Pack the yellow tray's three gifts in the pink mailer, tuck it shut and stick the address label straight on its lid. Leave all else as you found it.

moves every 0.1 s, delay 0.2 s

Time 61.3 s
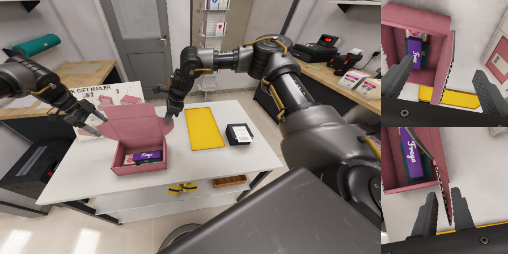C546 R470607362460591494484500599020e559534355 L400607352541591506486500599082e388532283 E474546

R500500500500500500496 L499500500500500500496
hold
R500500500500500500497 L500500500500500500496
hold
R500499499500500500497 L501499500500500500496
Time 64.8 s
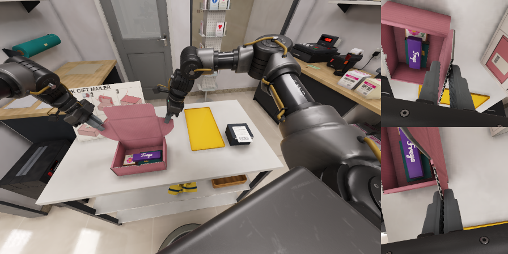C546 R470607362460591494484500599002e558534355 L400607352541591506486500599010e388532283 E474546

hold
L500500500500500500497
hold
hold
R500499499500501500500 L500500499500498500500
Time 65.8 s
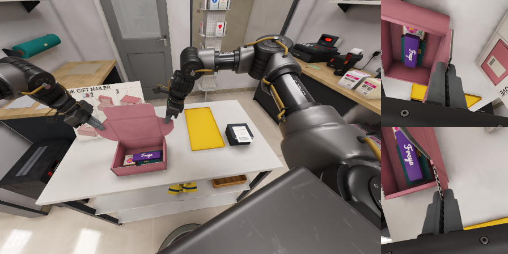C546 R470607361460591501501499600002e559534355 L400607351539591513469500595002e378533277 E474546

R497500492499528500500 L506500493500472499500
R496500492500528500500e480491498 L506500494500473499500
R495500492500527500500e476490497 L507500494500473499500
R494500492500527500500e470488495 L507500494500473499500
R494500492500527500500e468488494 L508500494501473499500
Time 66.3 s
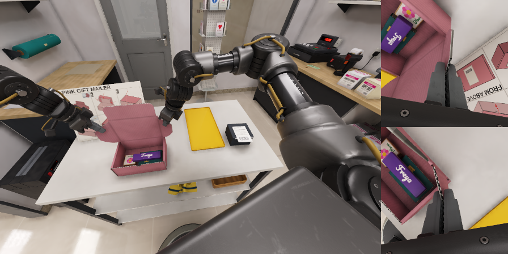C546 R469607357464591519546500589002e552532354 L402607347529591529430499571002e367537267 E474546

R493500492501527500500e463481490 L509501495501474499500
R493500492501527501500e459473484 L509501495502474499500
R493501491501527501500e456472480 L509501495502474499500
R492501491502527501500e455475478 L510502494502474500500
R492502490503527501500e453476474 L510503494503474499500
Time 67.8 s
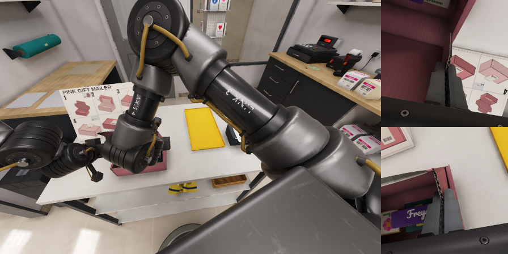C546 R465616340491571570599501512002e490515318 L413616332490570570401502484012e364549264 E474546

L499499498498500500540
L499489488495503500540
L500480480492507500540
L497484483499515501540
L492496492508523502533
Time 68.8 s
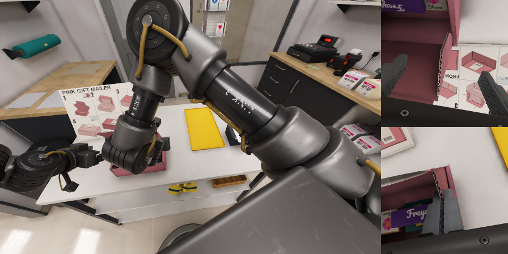C546 R464616340490572569599502512002e490515317 L408613326517563576403497524098e348563230 E474546

L494503505520534504500
L497504507520535504500
L501503508518535504500
L504503509517534504500
L506503509516534504500
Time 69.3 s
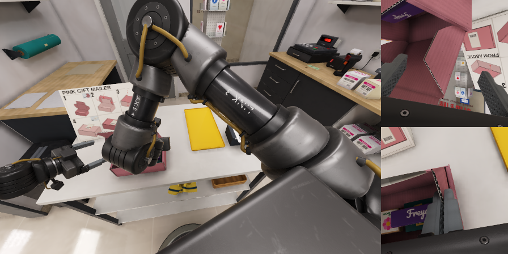C546 R464616340490572569599502513002e489515317 L405615328555542572431476568098e346571221 E474546

L507504509515534504500
L508504509515532504500
L512504509513527504500
L521506509508517503500
L525506509503508502496
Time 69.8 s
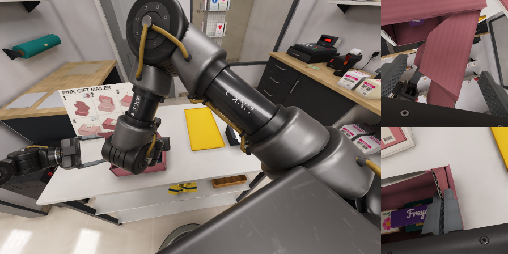C546 R464616339490572569599502513002e489515317 L408616332586531541477451584098e352571240 E474546

L517505505
L506502502500500500496
L501500500500500500496
hold
L501500501499500500496
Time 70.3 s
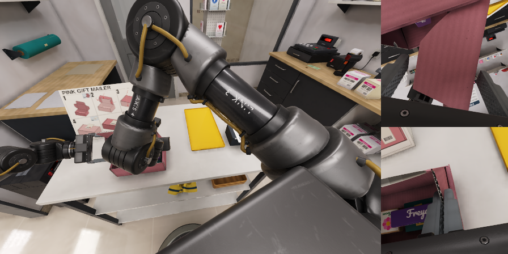C546 R464616339490572569599502513002e489515317 L415618334589531533488447584090e354571247 E474546

hold
L500500500500500500496
hold
L500500500500500500496
hold
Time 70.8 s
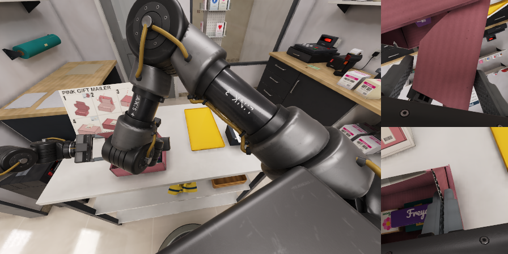C546 R464616339490572569599502513002e489515317 L415618334589532533488447584082e354571247 E474546

L500500501500500500496
hold
L500501500500500500496
hold
L500501500500500500496
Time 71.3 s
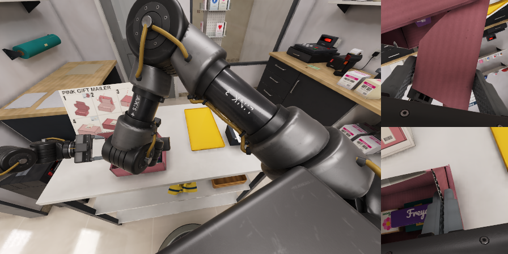C546 R464616339490572569599502513002e489515317 L415618335589532533488447584072e354571247 E474546

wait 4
R501501501499501499522
hold
hold
R501501501500500500500
R501495497498499500540
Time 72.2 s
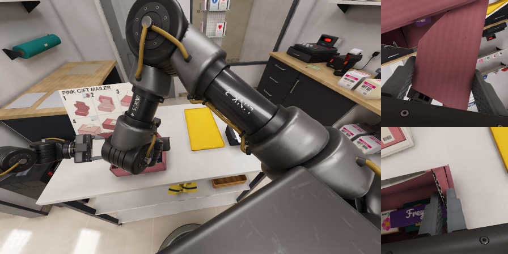C546 R464616339491572569599501512022e489516317 L415618334589531533488446584071e354571246 E474546

R502480485492496499540
R504465475488490497537
R505456475491479496500
R505453481497468496500
R504452485500462497500
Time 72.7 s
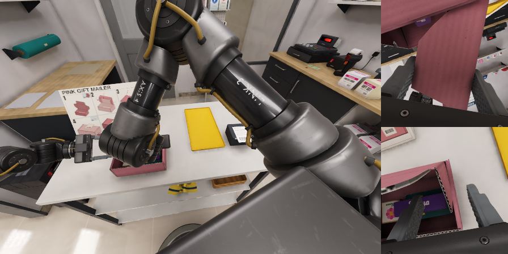C546 R465608333487579560598501521067e500503320 L415618334589531533488447584071e354571246 E474546

R502454487501461497500e571471520
R497458491500461497500e574485525
R486465497500461496500e570502531
R469478509498463496500e551523537
R455490520497465495500e528535536
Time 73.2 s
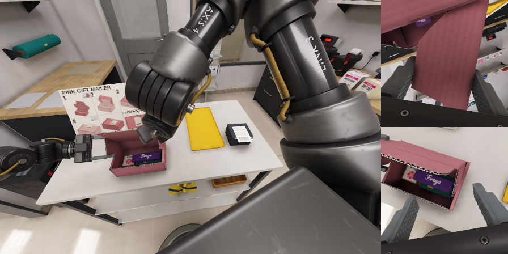C546 R465586327459581542567495574075e533492331 L415618334589531533488446584071e354571247 E474546

R447497527496467495500e507537529
R446500529496467496500e491531519
R447500528496468496500
R450503525497470496500
R457510515498477497500
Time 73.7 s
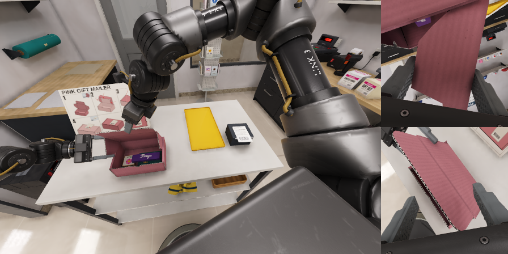C546 R443582337451586510515497599075e535507342 L415618334589531533488447584071e354571246 E474546

R466518504499485499500
R477524493499493500500
R487527486
R495528482
R500529481
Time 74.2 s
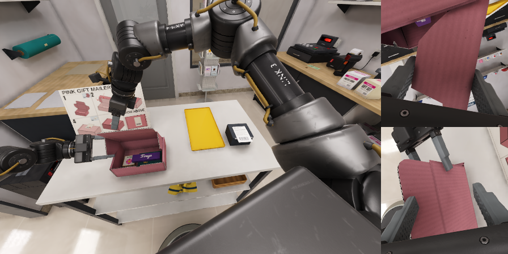C546 R426589340454588493485500599075e521515342 L415618334589531533488447584071e354571246 E474546

R502533482
R502535486
R501535493
R500536499
R500536508
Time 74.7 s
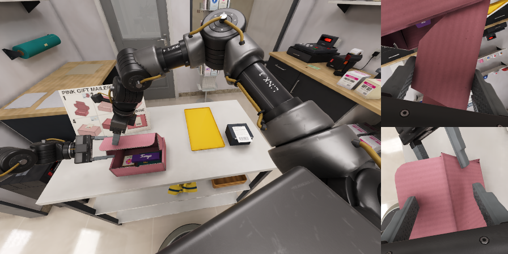C546 R426602332453588493486500599075e518524344 L415619334589531533488446583071e354571246 E474546

R499532511 L501498501499500500523
R500520509
R500508504
hold
L495499498
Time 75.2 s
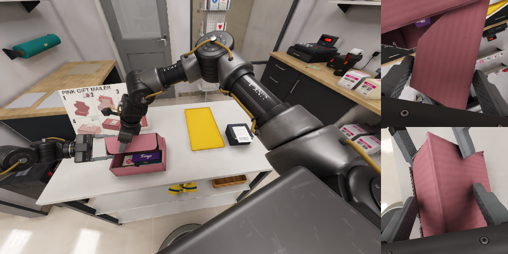C546 R426615335453588492485501599076e517532346 L415618334589532532488447584093e354571247 E474546

L482496495
R500503500 L472493493498499502500
R501510497 L472493496493498505500
R501518493 L477494500488497509500
R502523490e493510499 L483496503486496511500
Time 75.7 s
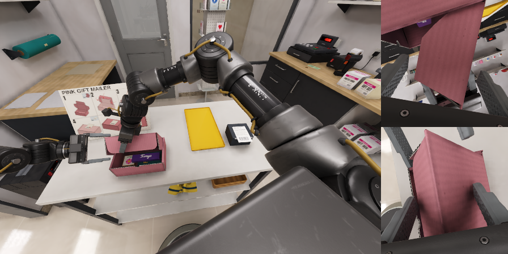C546 R426616335453588493486501599076e517532346 L408616332588534533488448585094e353567244 E474546

R502524490e493511499 L486497505486496512500
R503523489 L486497505486496512500
R502521488 L486497504485496512500
R502515491 L487496504485496512500
L487497504485496512500
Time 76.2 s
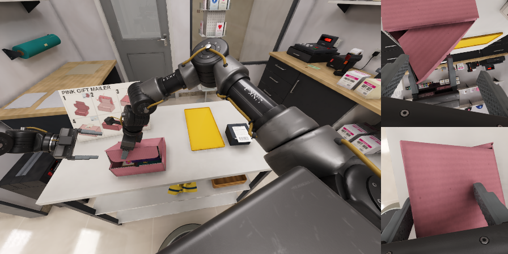C546 R426624331453588494486499599076e515537346 L400614334578556528490467594094e354553250 E474546

L486496504486496512500
L486496503486496512500
L486496503486496512500
L487496503487497511500
L492498502492498507500
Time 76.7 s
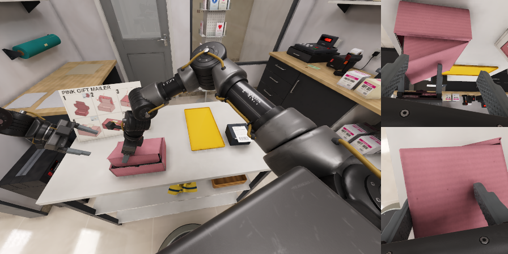C546 R427626330452588495486498599077e514537346 L393612335563576517488488599094e362541261 E474546

hold
hold
hold
hold
hold
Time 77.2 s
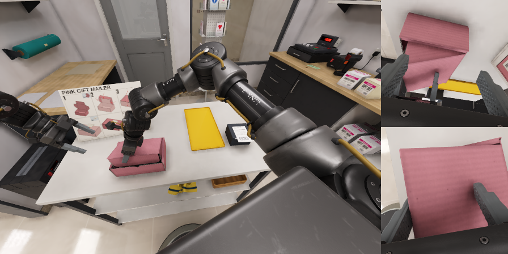C546 R427626330452588495486498599077e514537346 L390612336557582511486497599094e366537265 E474546

hold
L500500501
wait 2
R501506495498499499525 L500500501
R502507491
R502508488
R502508490
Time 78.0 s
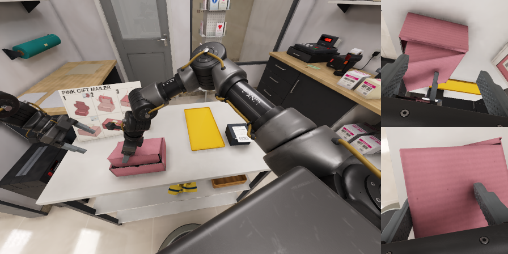C546 R427627328453588495485498599085e514538346 L390611336557582511486497599094e366537265 E474546

R501510492
R501513493498500499500
R501515494
R501515495
R501510496
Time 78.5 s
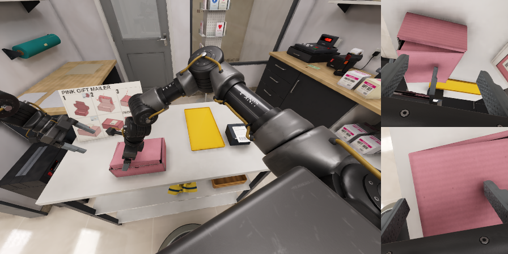C546 R427631325453588495486498599103e513541346 L390611336557582511486497599094e366537265 E474546

R501502499499500500460
R507484503501499500460
R516468510504499501460
R530469522509498502460
R544484530514497503460
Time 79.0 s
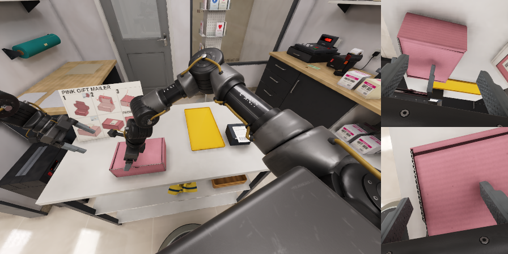C546 R430627327453588496485496599078e516537347 L390612336557582511486497599094e366537265 E474546

R551495536517496504471e548487514
R552497538518496505500e551491513
R552497538518496504500e555496512
R552497536517496504500e558502510
R551497536517496504500e563508508
